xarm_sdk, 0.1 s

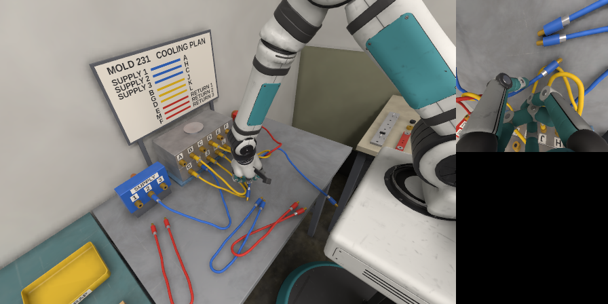R 509 24 79, 16 -29 -95, 88 47 0, 29, tips 0 -22 147, -15 4 119, 13 18 147, -13 18 147, 21 7 91. Base. Camera 140 459 678, 57 -53 -63, -73 -68 -9
arm.set_servo_cartesian([508.8, 23.7, 78.6, 179.8, 19.1, 117.9])
arm.set_gripper_position(154)
arm.move_thumb(0.0, -22.4, 146.7)
arm.move_index(-14.5, 4.0, 119.0)
arm.move_middle(13.3, 17.8, 147.1)
arm.move_ring(-13.0, 18.1, 146.9)
arm.move_little(20.6, 7.3, 91.0)
base.move(0.0, 0.0, 0.0)

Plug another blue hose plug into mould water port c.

arm.set_servo_cartesian([510.2, 16.5, 55.2, 179.4, 18.6, 117.3])
arm.set_gripper_position(151)
arm.move_thumb(0.0, -21.9, 145.8)
arm.move_index(-16.2, 5.4, 116.3)
arm.move_middle(13.6, 17.9, 147.7)
arm.move_ring(-12.8, 18.6, 146.9)
arm.move_little(20.2, 6.1, 93.7)
